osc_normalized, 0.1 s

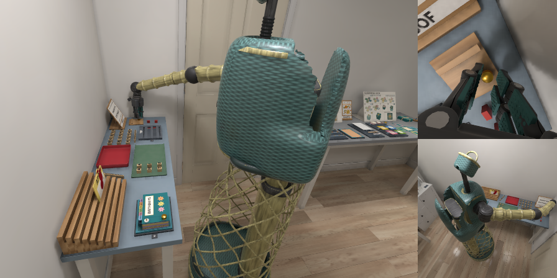R 961 -466 847, 0 0 -100, -26 -97 0, 26. Base. Camera -16 912 1596, 23 -84 -50, -95 -30 8

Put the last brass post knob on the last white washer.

[0.000, -0.003, -0.030, 0.000, 0.000, 0.000, 0.54, 0.000, 0.000, 0.000]
